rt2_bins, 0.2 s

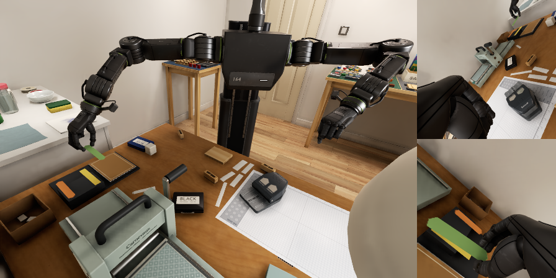R 435 -599 127, 0 1 -100, 79 -61 0, 19, tips 12 24 105, 20 55 106, 6 56 105, -8 34 54, -18 33 49. L 476 166 203, 10 -16 -98, -50 84 -19, 0, tips 18 -37 67, 14 -40 105, 5 -37 63, -9 -34 55, -19 -32 50. Base. Camera 999 -198 520, -85 2 -53, 0 100 4

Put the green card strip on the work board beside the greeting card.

0 128 126 128 128 128 127 242 128 128 128 128 128 128 128 128 128 128 128 128 128 128 128 128 128 128 128 128 128 255 128 128 128 128 128 128 128 128 128 128 128 128 128 128 128 128 128 128
